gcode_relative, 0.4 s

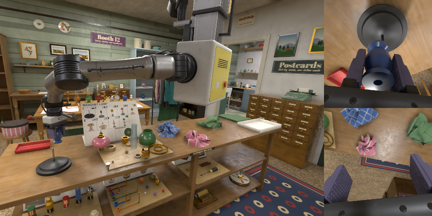R 351 -435 587, 0 0 -100, 0 -100 0, 94. L 545 495 180, 0 0 -100, -36 93 0, 39. Base. Camera -319 811 524, 56 -80 -23, -81 -58 6

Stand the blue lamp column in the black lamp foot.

T2 G91 G1 X10.6 Y19.3 Z-16.3 A0.0 B0.0 C0.0 S28.0
